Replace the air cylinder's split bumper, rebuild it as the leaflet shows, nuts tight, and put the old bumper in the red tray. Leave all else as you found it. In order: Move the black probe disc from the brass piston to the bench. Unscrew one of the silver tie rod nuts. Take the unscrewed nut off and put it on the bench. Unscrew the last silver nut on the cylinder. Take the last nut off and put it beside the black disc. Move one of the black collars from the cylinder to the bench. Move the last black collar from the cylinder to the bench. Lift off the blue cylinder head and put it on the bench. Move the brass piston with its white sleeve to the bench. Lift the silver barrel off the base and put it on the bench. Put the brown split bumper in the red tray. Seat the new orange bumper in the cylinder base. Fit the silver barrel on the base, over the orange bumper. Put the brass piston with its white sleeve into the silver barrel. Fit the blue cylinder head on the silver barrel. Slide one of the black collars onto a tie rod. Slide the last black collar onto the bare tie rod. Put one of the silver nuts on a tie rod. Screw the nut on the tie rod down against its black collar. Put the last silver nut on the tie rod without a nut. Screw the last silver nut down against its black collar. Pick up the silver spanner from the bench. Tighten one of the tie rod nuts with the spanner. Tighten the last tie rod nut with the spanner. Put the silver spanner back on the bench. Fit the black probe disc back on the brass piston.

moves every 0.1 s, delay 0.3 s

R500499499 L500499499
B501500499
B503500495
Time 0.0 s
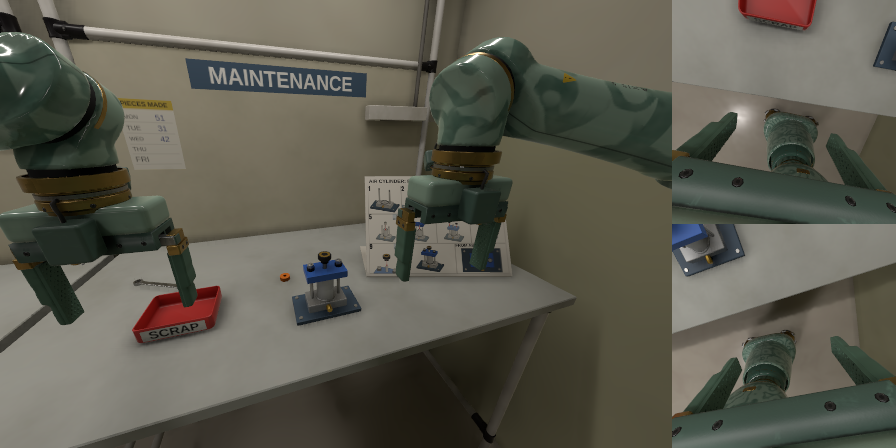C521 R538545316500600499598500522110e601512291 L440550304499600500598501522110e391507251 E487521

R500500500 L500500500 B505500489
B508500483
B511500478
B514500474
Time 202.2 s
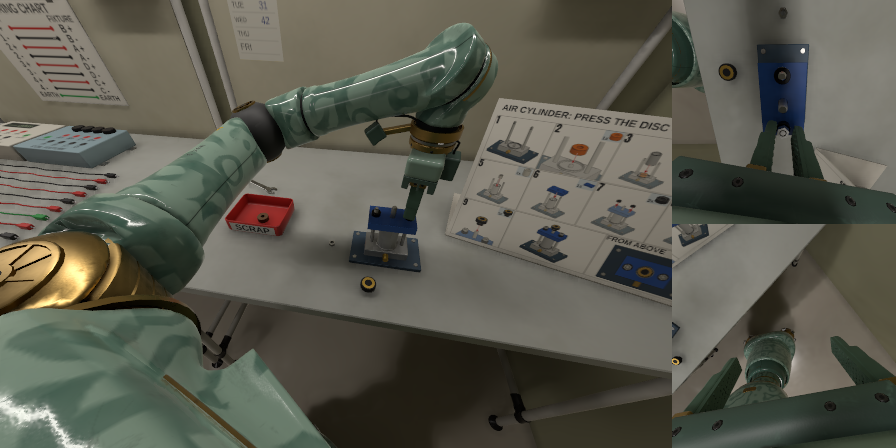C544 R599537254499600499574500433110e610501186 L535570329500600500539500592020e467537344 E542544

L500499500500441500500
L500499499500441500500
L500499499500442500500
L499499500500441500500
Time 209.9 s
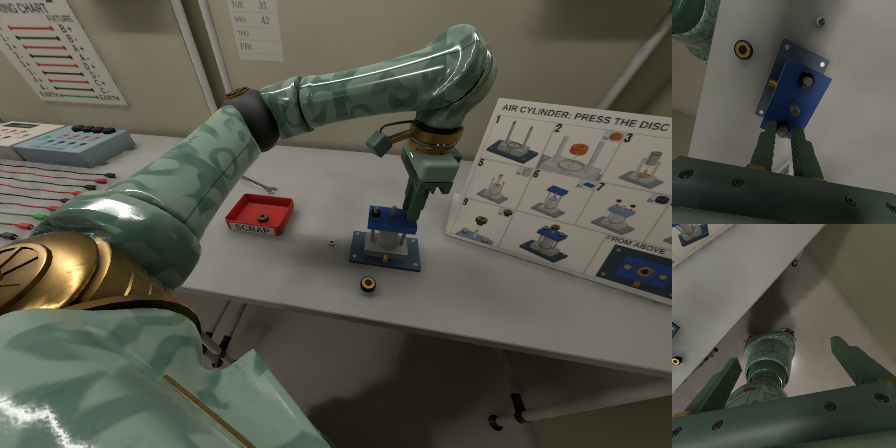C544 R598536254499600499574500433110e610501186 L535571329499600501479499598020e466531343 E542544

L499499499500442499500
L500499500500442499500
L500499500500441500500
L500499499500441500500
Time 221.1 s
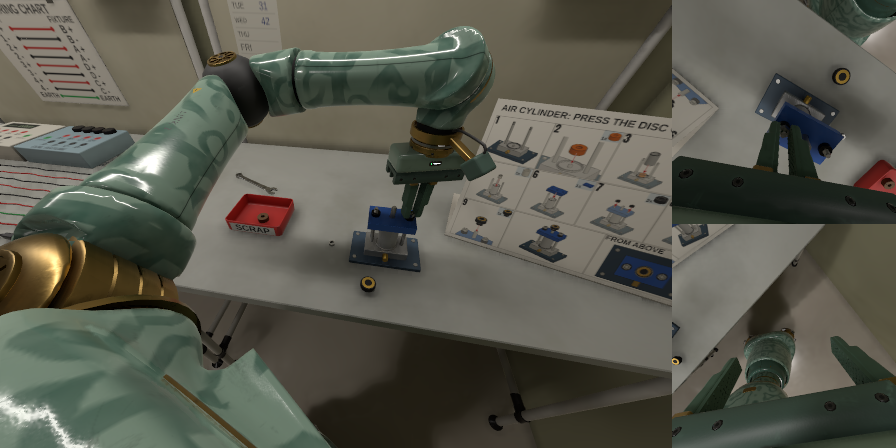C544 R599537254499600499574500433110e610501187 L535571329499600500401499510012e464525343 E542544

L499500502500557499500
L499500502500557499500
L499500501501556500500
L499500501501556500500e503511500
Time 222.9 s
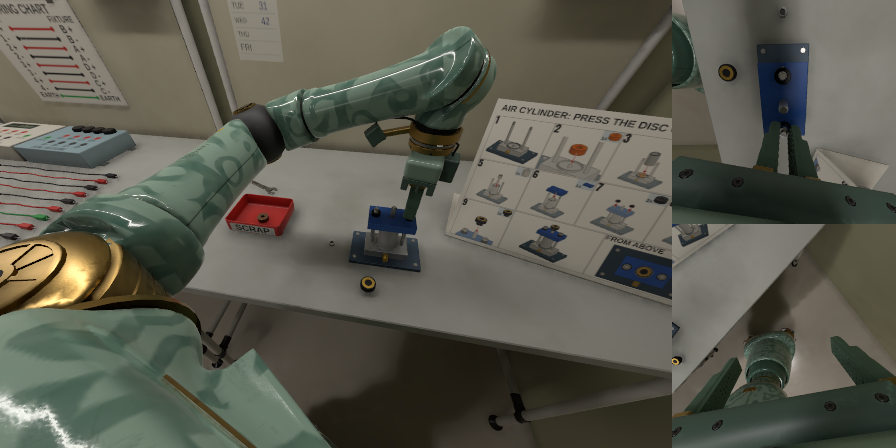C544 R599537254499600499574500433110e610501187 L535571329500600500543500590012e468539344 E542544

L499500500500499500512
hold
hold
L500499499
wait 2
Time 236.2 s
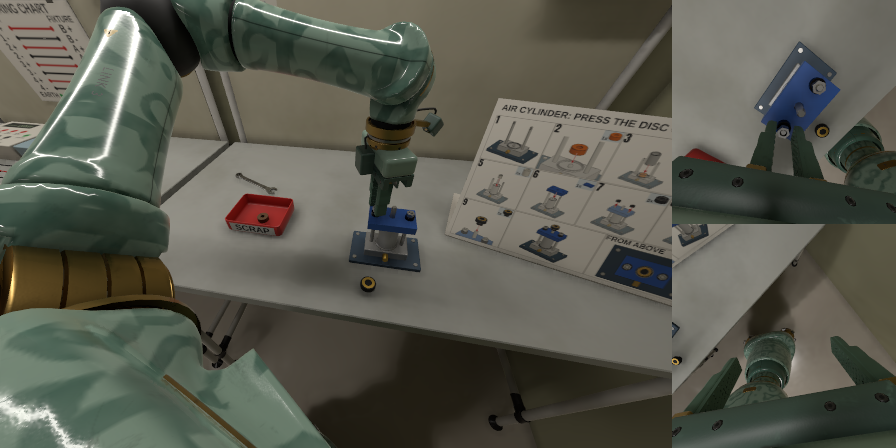C544 R599537254499600499574500433110e610501187 L519570332500600501542501409020e448503336 E542544

L499499499500441500500e499500500
L499499499500446500500e500498499
L500500499500467500500
L500500500
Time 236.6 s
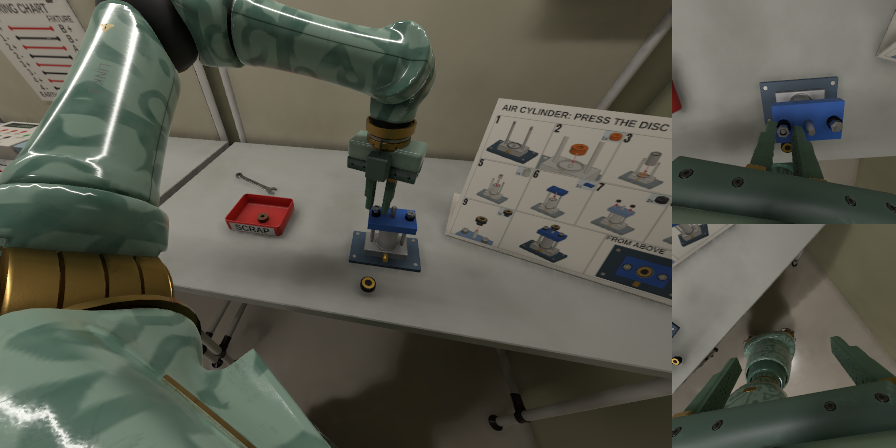C544 R599537254499600499574500433110e610501186 L519570332499600500596501473020e448504336 E542544

hold
hold
L500499499500500500480
hold
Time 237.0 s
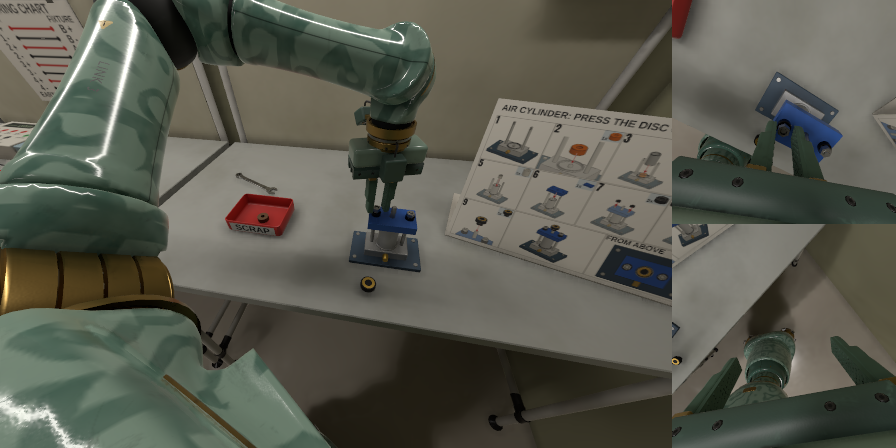C544 R599537254499600499574500433110e610501187 L519570332499600500599501514020e448503335 E542544

hold
hold
L500499500500506499500
L500499500500527499500
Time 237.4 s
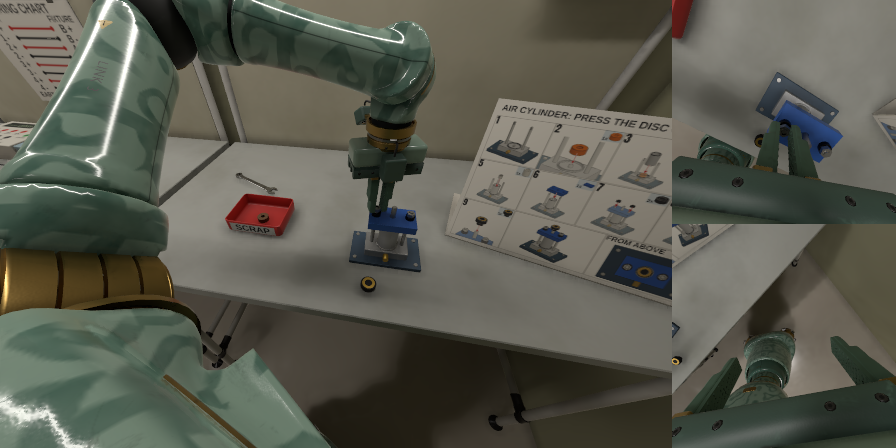C544 R599537254499600499574500433110e610501186 L519570332499600500599501514012e448503335 E542544

L500499500500548500500
L500499500500557500500
L500499500500559500500
L500499500500559499500
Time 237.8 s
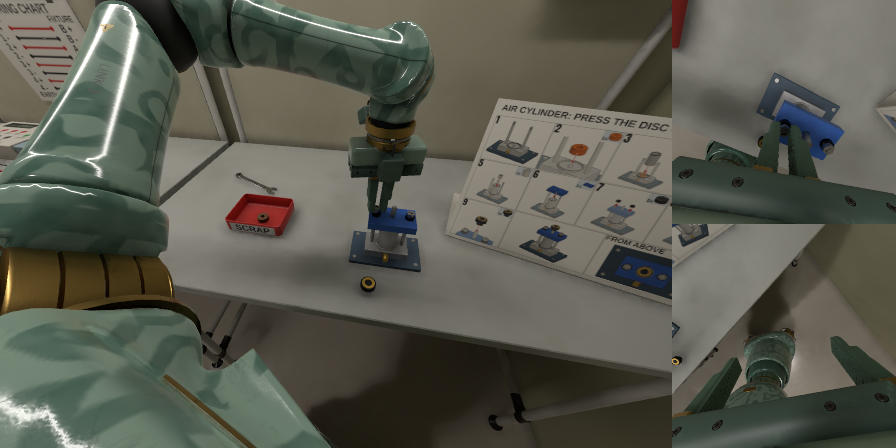C544 R599537254499600499574500433110e610501186 L519570332499600500599501487012e448506337 E542544

L500499500500560499500
L500500500500560500500
L500500500500559500500
L500500500500558500500
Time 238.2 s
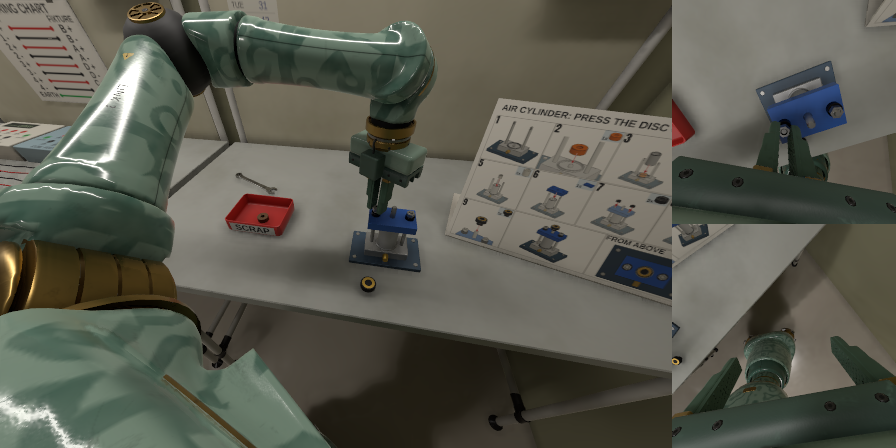C544 R599537254499600499574500433110e610501186 L519570332499600500555500416012e447514341 E542544

L499500500500559499500
L499500500500560499500
L499500500500559500500
L499500500500558500500
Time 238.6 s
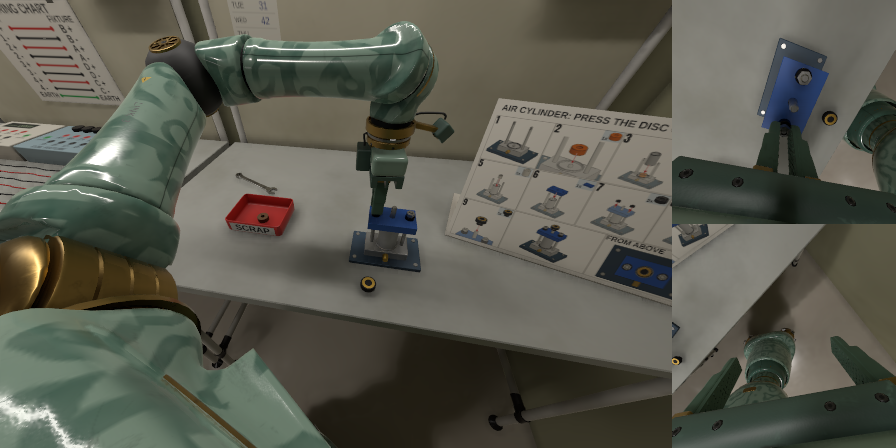C544 R599537254499600499574500433110e610501186 L519570332499600500471500404012e448522343 E542544

L499500500500559500500
L499500500501559500500
L499500500501559500500
L499500500500558500500
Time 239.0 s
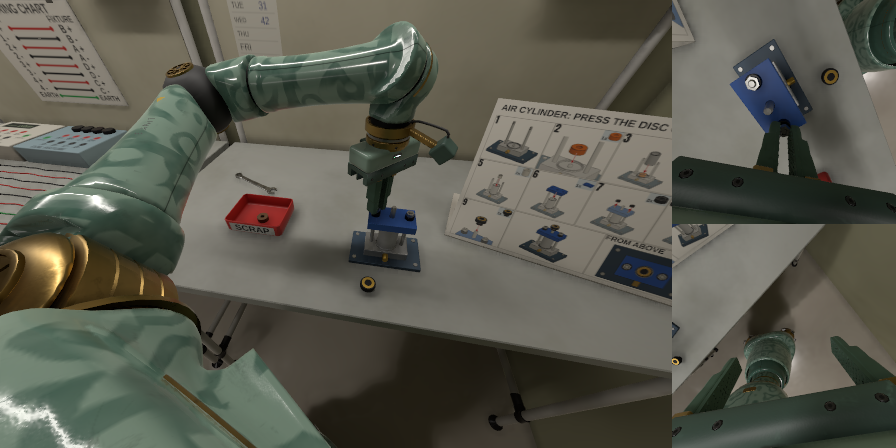C544 R599537254499600499574500433110e609501186 L519570332499600500408499461012e449529344 E542544

L499500500500558500500
L499500500500559500500e503511501
L499500500500559500500e502504500
L498500500500559500500e499501500
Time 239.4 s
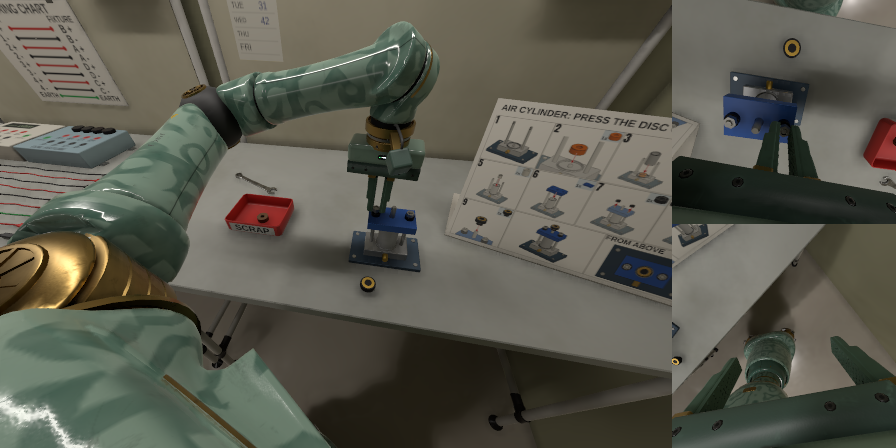C544 R599537254499600499574500433110e609501187 L519570332499600500411499545012e451535345 E542544

L498500500500559500500e499500500
L498500500500559500500e499500500
L498500500500554500500e499499500
L498500500500533500500
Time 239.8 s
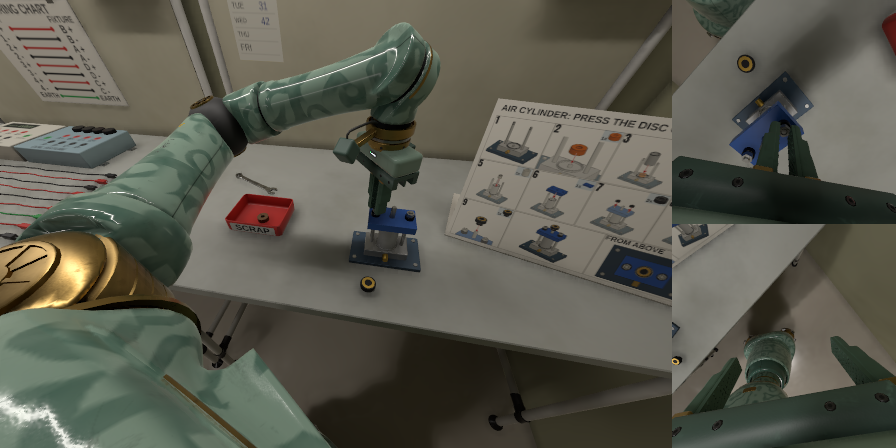C544 R599537254499600499574500433110e610501187 L519570332499600501467499594012e451537345 E542544

hold
hold
L499499500500500500500
hold
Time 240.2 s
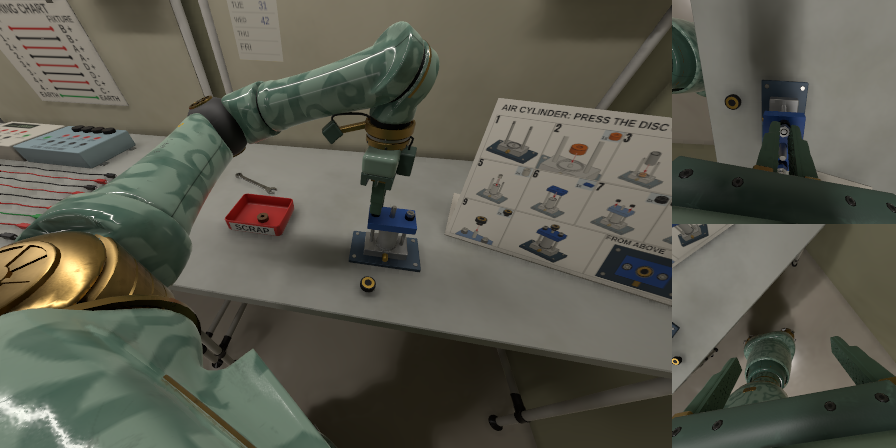C544 R598537254499600499574500433110e609501187 L519570332500600500539500592012e451537345 E542544

hold
hold
hold
L499499500500500500500
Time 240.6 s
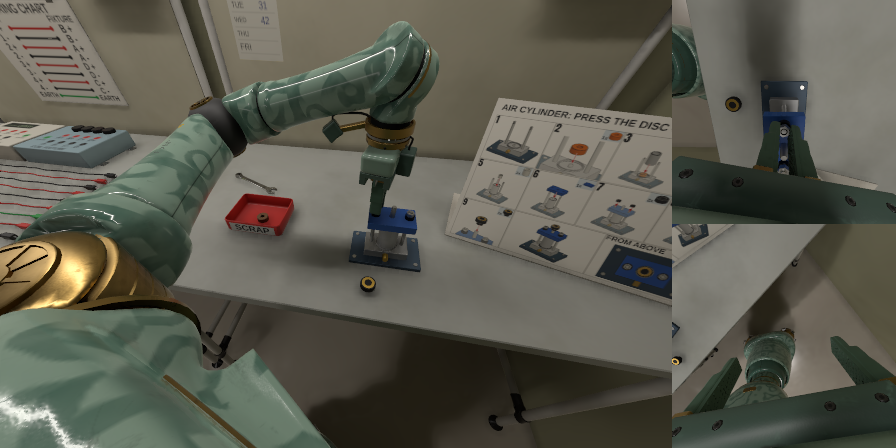C544 R598537254499600499574500433110e609501187 L519570331500600500539500592012e451537345 E542544

hold
hold
hold
L499499500500499500510
L499499500500499500508
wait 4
L500500499500491500500
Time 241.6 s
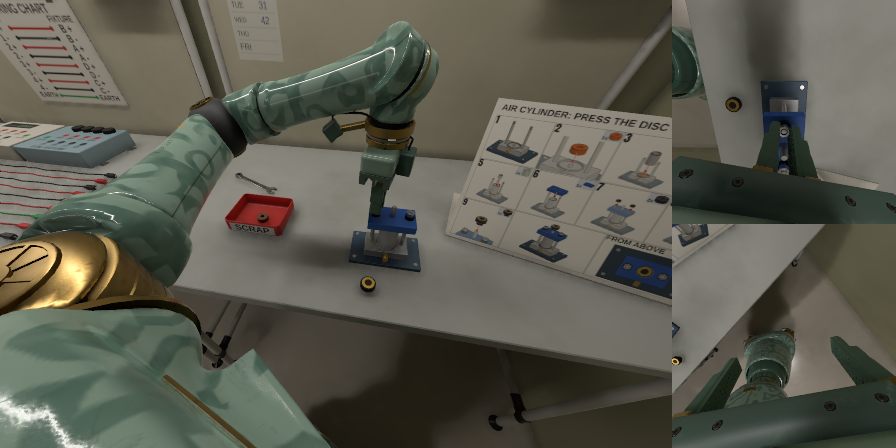C544 R598537254499600499574500433110e610501186 L519570332500600500540500592020e451537345 E542544

L499500499500469501500
L499500500500450501500
L499499500500442500500
L499499499500441499500
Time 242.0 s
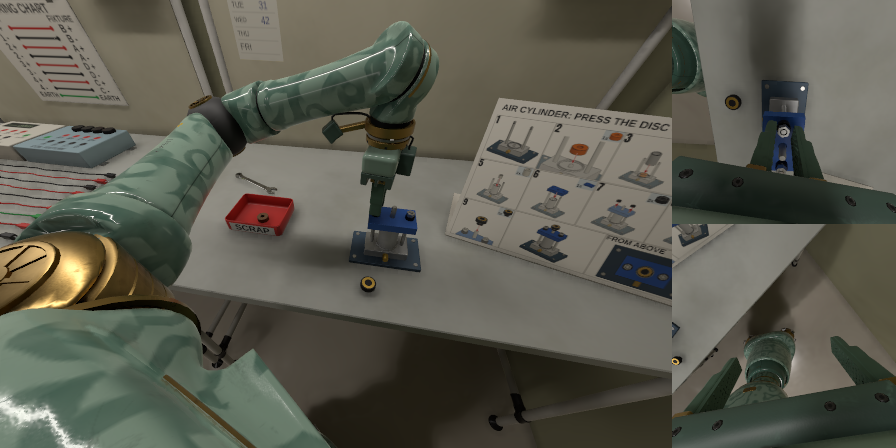C544 R598537254499600499574500433110e610501186 L519570331499600500521500598020e451535345 E542544

L500499499501441500500
L500499499500441500500
L500499500500441500500
L500499500500442500500
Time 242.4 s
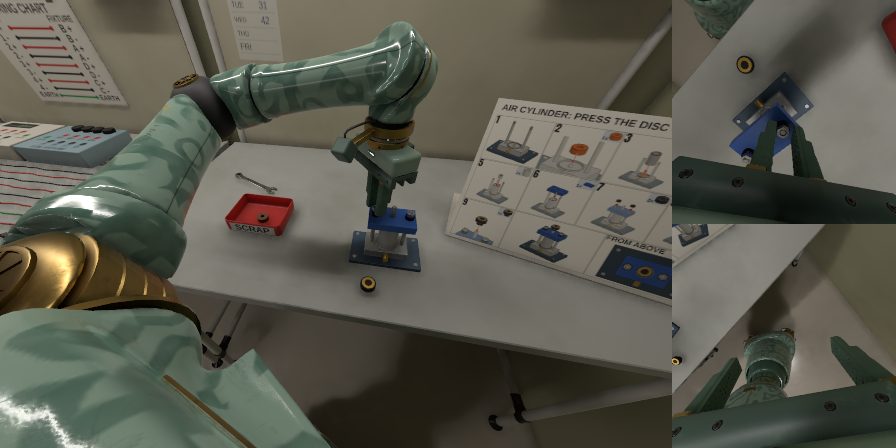C544 R599536254499600499574500433110e610501186 L519570332499600500439499580020e449527344 E542544

L500499499500442500500
L500499499500441500500
L500499499500441500500
L500499500500441500500
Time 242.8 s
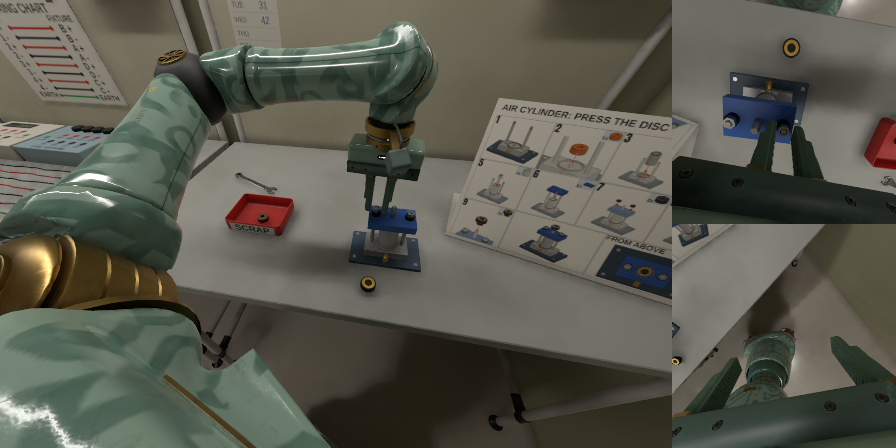C544 R598537254499600499574500433110e610501186 L519570332499600500400499505020e448521342 E542544

L500499500500441500500
L499499499500441500500
L499499499500442500500
L500499499500441500500e500479491
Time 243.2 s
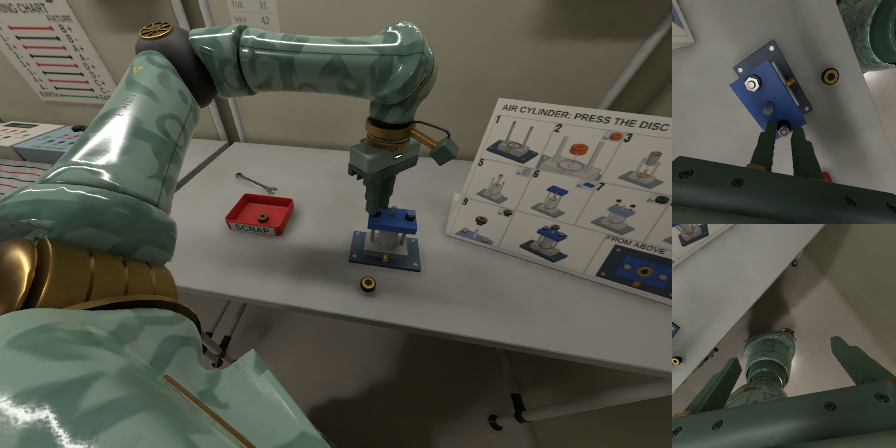C544 R598537254499600499574500433110e610501186 L519570332499600500432500426020e447514340 E542544

L500499500500441500500
L500499500500441500500e500485493
L500500499500442500500e500494497
L500500499500442500500e500498499
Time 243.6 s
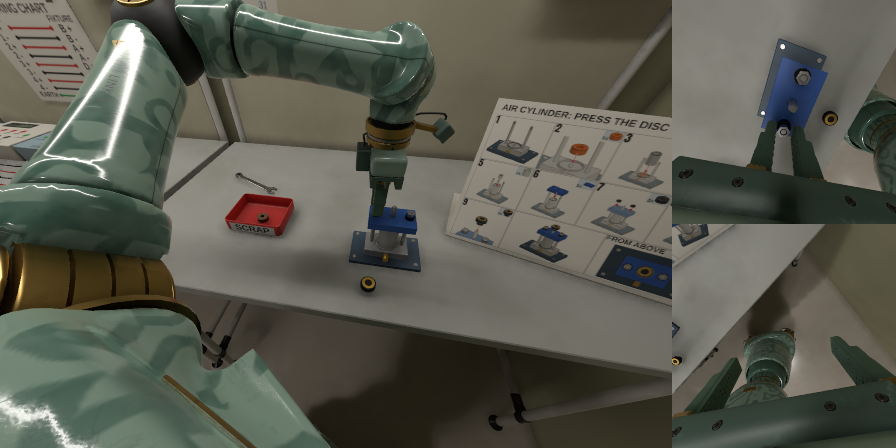C544 R598537254499600499574500433110e610501186 L519570332499600501513501401020e447505337 E542544

L499500500499441500500e498500500
L500499500500441499500e499500500
L500499499500441500500e499500500
L500499499500449500500
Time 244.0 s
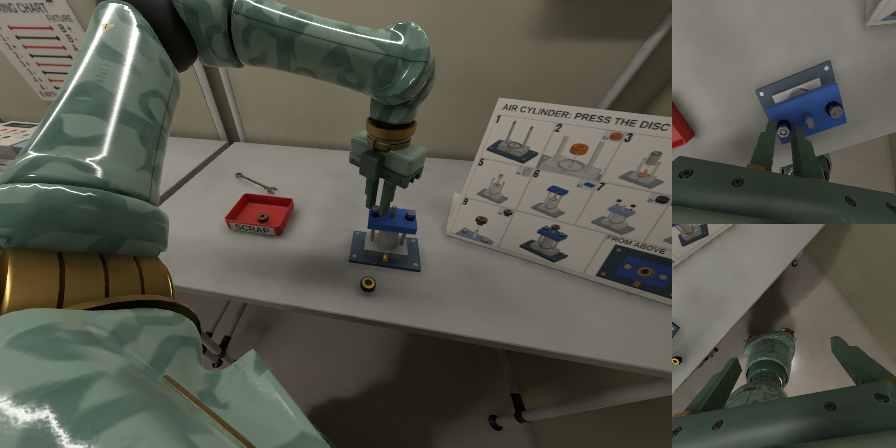C544 R598536254499600499574500433110e609501186 L519570332499600500584501446020e448504336 E542544

L500499500500470500500e499498499
hold
L499500500500499500500
hold
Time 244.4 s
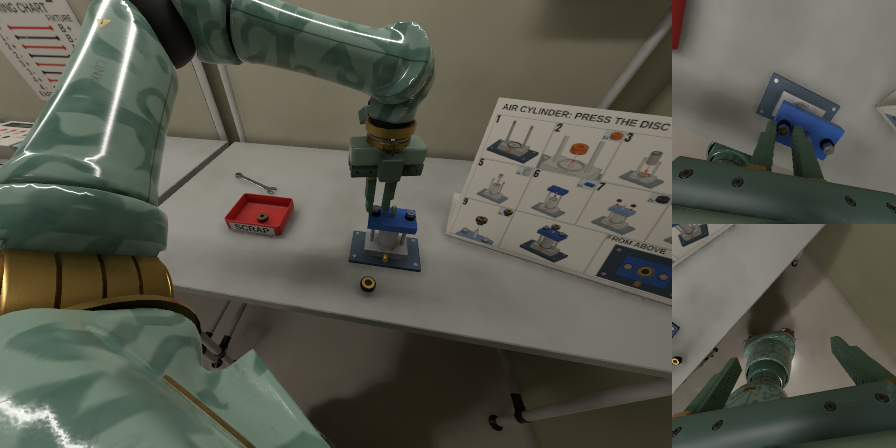C544 R598536254499600499574500433110e609501186 L519570332499600500599501512020e448502335 E542544

L500500499500500500480
hold
hold
hold
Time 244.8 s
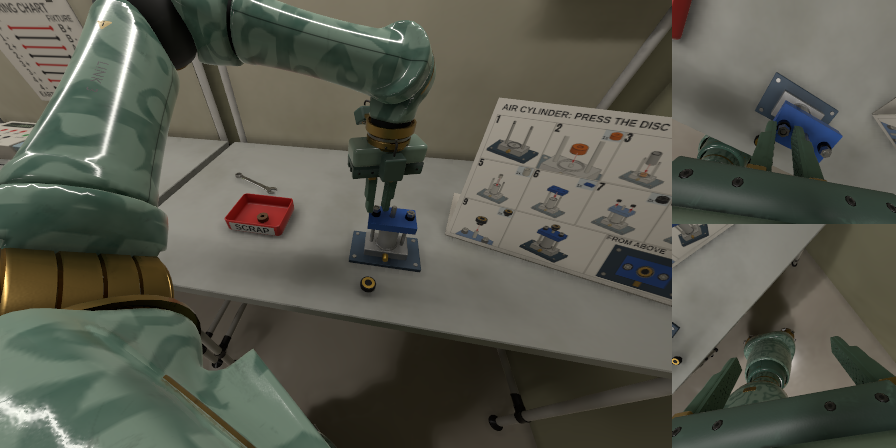C544 R598536254499600499574500433110e609501186 L519570332499600500599501513012e448503335 E542544

L500499500500507499500
L500499500500529499500
L500500500500549500500
L500500500500557500500
L500500500500559500500
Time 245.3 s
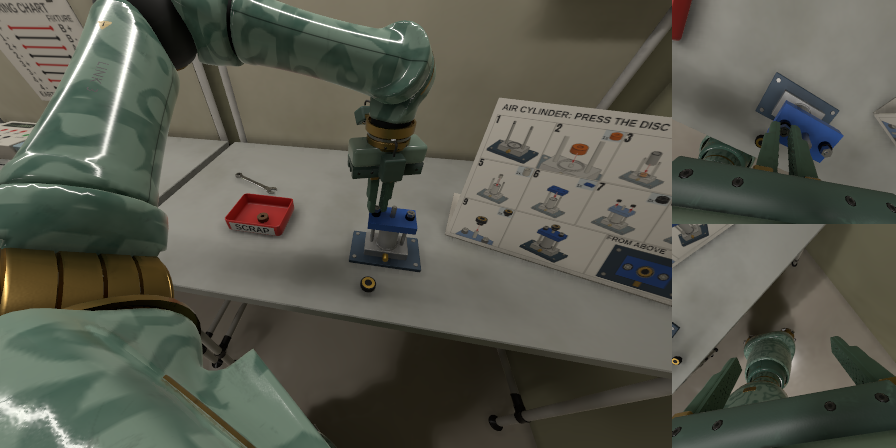C544 R598536254499600499574500433110e610501186 L519570332499600500600501504012e447505336 E542544

L500500500500559500500
L500500500500560499500
L500500500500560499500
L500500500500559500500
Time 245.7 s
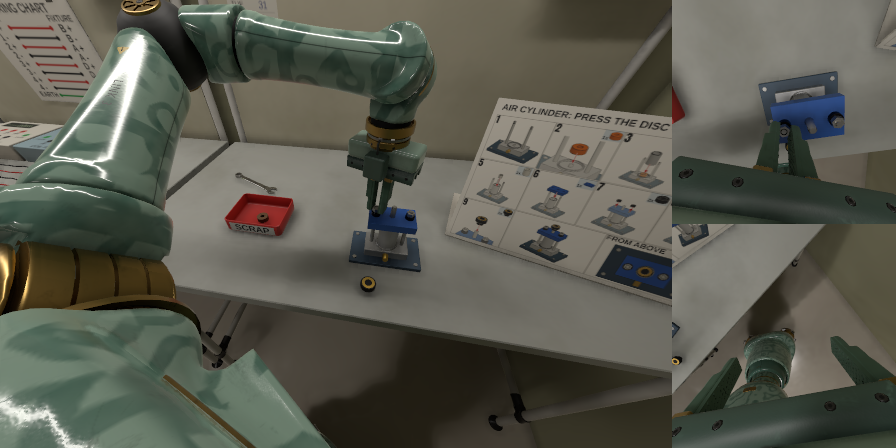C544 R598536254499600499574500433110e610501186 L519570332499600500570501429012e447512340 E542544

L500500500500558500500
L499500500500559499500
L499500500500559500500
L499500500500559500500
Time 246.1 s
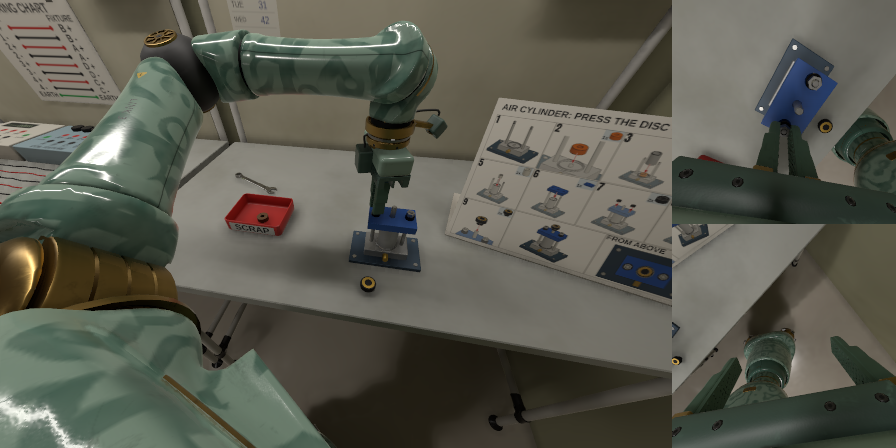C544 R598536254499600499574500433110e610501186 L519570332499600500490500401012e448520342 E542544

L499500500500559500500
L499500500500559500500
L499500500500558500500
L499500500500559500500
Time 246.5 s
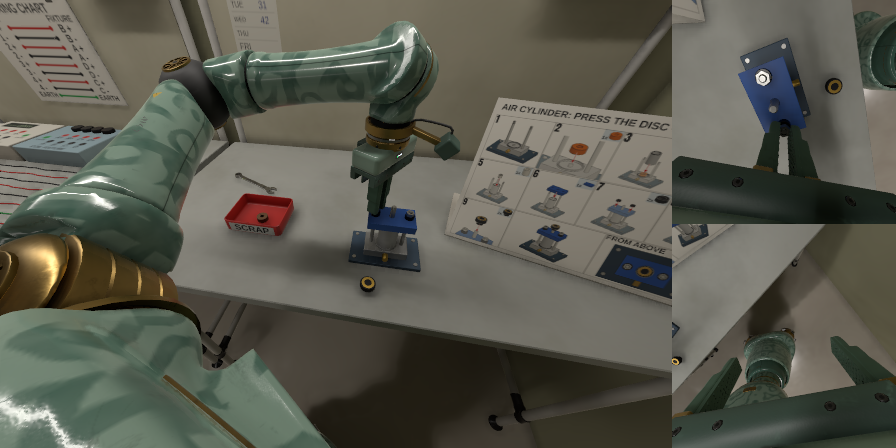C544 R598536254499600499574500433110e609501186 L519570332499600500417499444012e449527344 E542544

L499500500500559500500
L499500500500559500500
L499500500500558500500e502512501
L499500500500559500500e501503500
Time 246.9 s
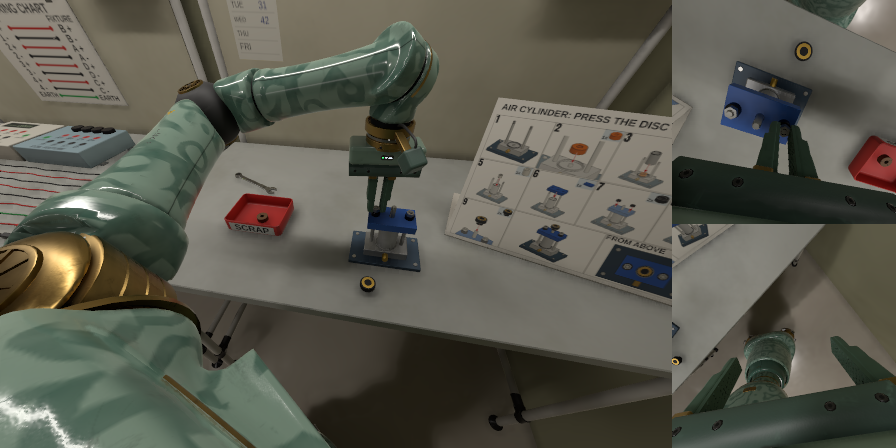C544 R598536254499600499574500433110e609501186 L519570332499600500404499528012e450534345 E542544

L498500500500559500500e499500500
L498500500500559500500e499500500
L498500500500559500500e499500500
L498500500500552500500e499500500
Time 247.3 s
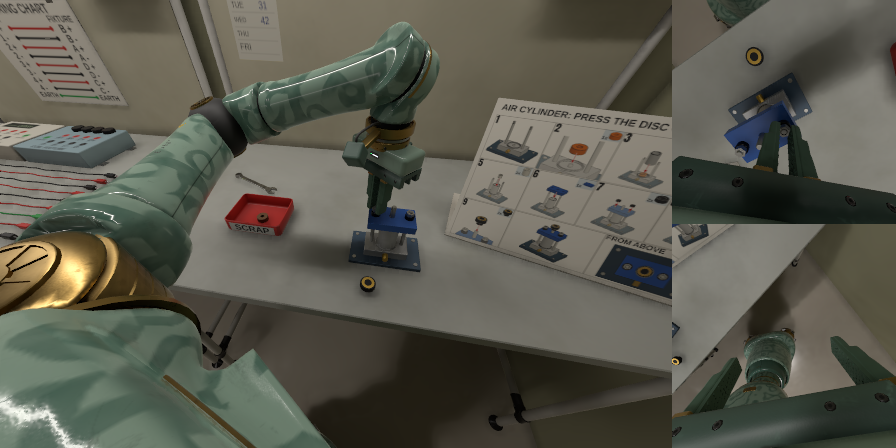C544 R598537254499600499574500433110e610501187 L519570332499600500460499591012e451537345 E542544

L498500500500530500500
hold
hold
L499499500500500500500
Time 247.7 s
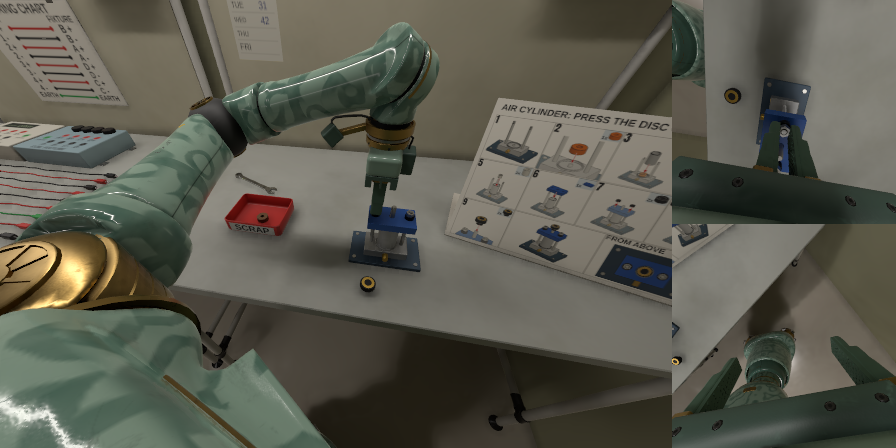C544 R598537254499600499574500433110e609501187 L519570332500600500536500593012e451537345 E542544

hold
hold
hold
hold
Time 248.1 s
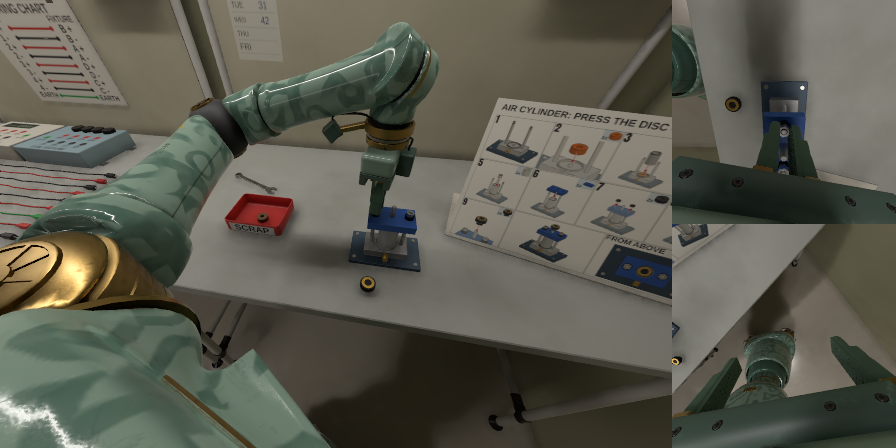C544 R598536254499600499574500433110e609501186 L519570331500600500539500592012e451537345 E542544

L499499500500500500500
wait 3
L499499500500499500510
L499499500500499500508
hold
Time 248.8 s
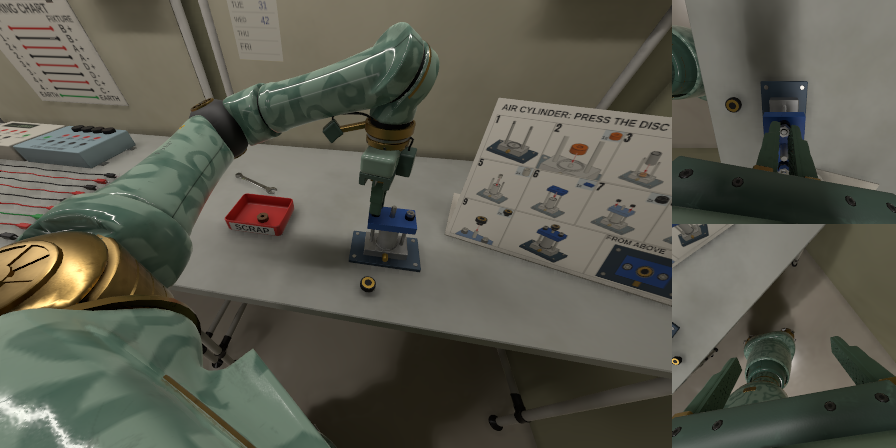C544 R598536254499600499574500433110e609501187 L519570331500600500540500592012e451537345 E542544

L500500499
L500500499500490500500
L499500499500467500500
L499500500500448500500
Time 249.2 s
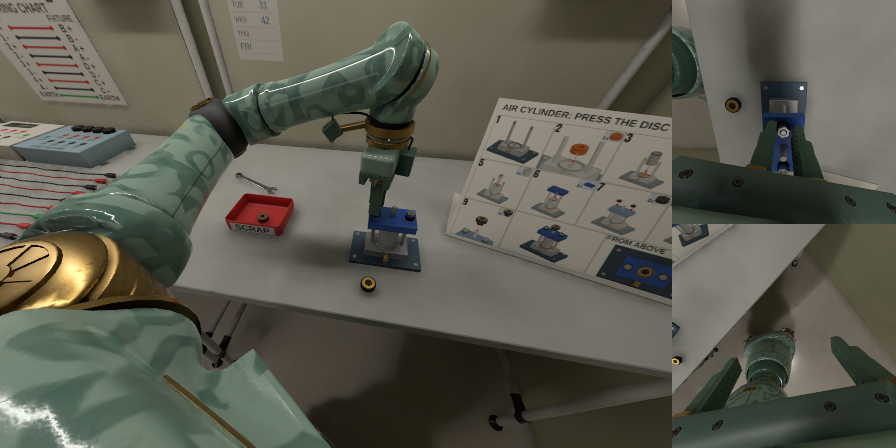C544 R598536254499600499574500433110e610501186 L519570332500600500540500592020e451537345 E542544

L499499500500442500500
L499499499500441500500
L500499499500441500500
L500499499500441500500
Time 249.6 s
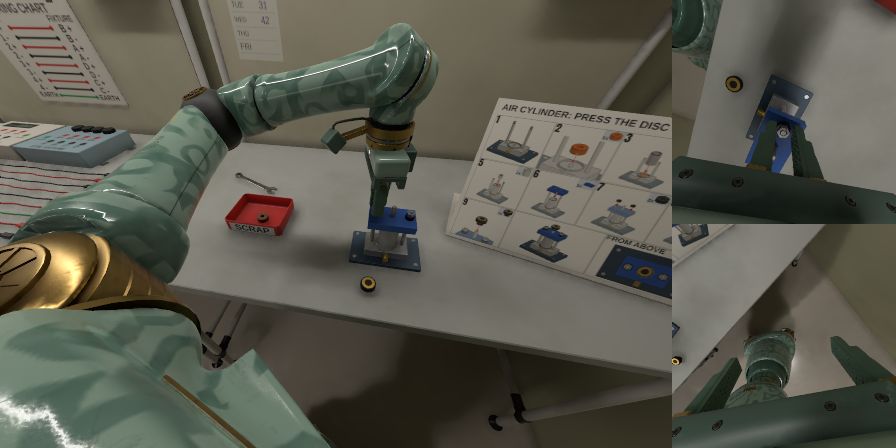C544 R598536254499600499574500433110e610501186 L519570332500600500477500597020e450532345 E542544

L500499500500441500500
L500499500500442500500
L500499500500441500500
L500499499500441500500
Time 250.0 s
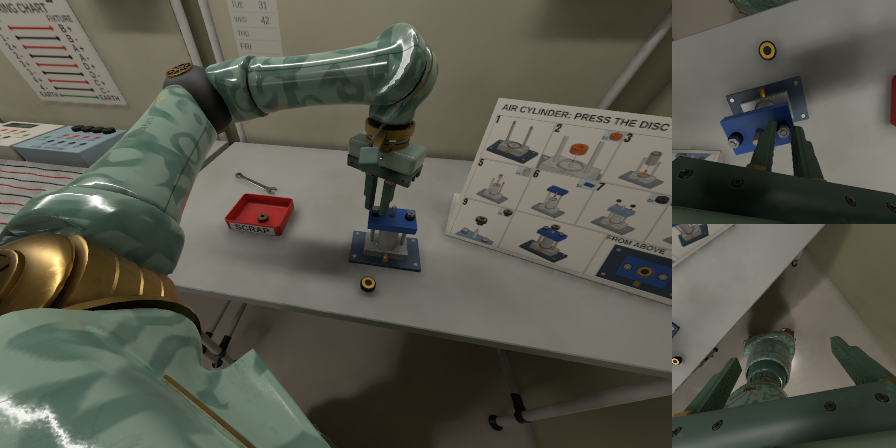C544 R598536254499600499574500433110e610501186 L519570332499600500410499544020e448524343 E542544

L500499499500442500500
L499499499500442500500
L499499500500441500500
L500499500500441500500
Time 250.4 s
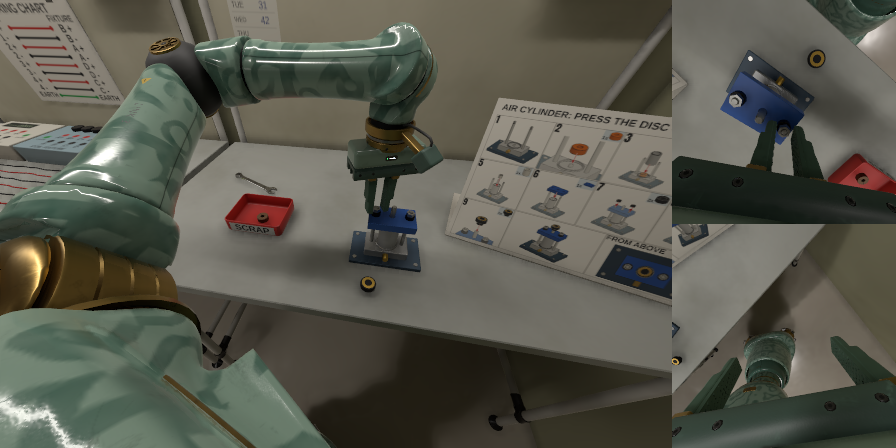C544 R598536254499600499574500433110e610501186 L519570332499600500408500460020e447517342 E542544

L500499499500441500500
L500499499500441500500e501479491
L500499499500441500500
L500499500500441500500
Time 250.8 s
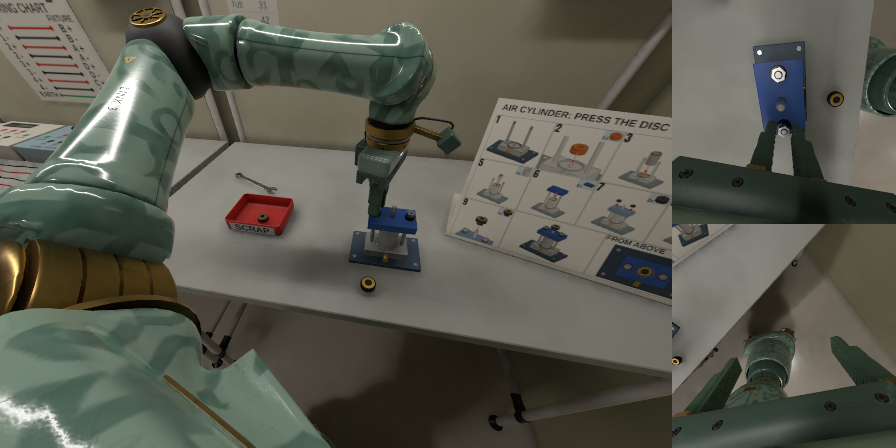C544 R598536254499600499574500433110e610501186 L519570332499600500472500404020e447510339 E542544

L500499500499441500500e500492496
L499499500500441499500e499500500
L499500499500441500500e499502501
L499500499500441500500e500502501
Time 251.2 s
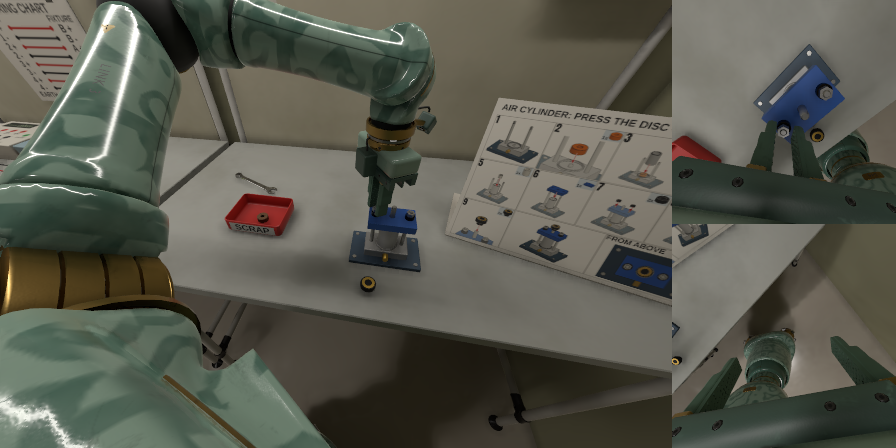C544 R598536254499600499574500433110e609501187 L519570332499600500555501417020e448503336 E542544

L500500499500441500500e500500500
L500499500500450499500e498498499
L500499500500472499500
hold
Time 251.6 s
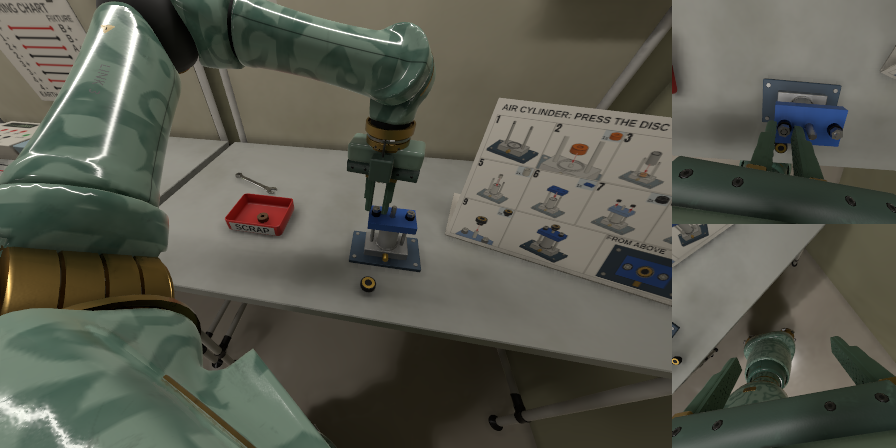C544 R598536254499600499574500433110e609501186 L519570332499600501599501489020e448504336 E542544

hold
L499499499500501500480
hold
L500500499500500500500
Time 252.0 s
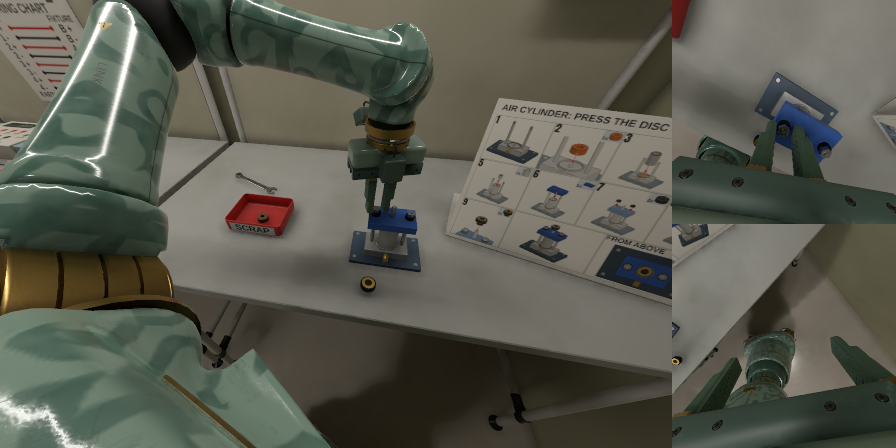C544 R598536254499600499574500433110e610501186 L519570332500600501599500514020e448503336 E542544

hold
L500500499500502500500
L500500499500520500500
L500500499500543500500
L500500500500556500500
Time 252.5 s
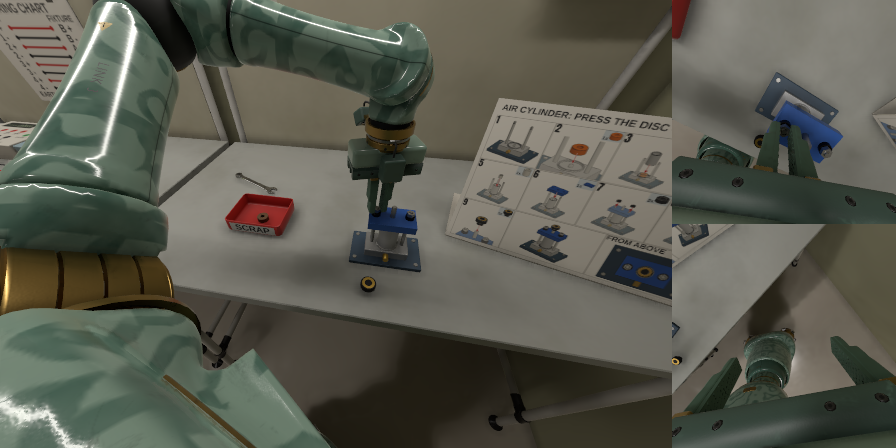C544 R599536254499600499574500433110e610501186 L519570332500600501599500513012e448503336 E542544

L500500500500559500500
L500500500500559500500
L500500500500559500500
L500500500500560500500
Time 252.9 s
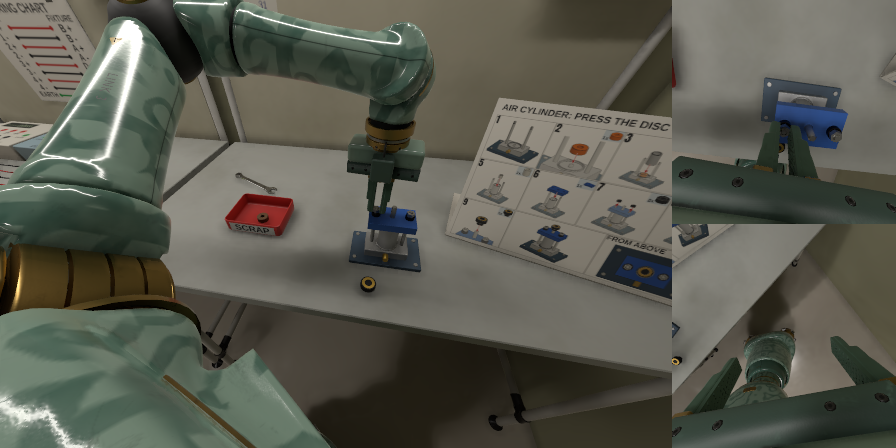C544 R598536254499600499574500433110e610501186 L519570331499600500593501463012e447508338 E542544

L500500500500559500500
L499500500500559500500
L499500500500559500500
L499500500500559500500
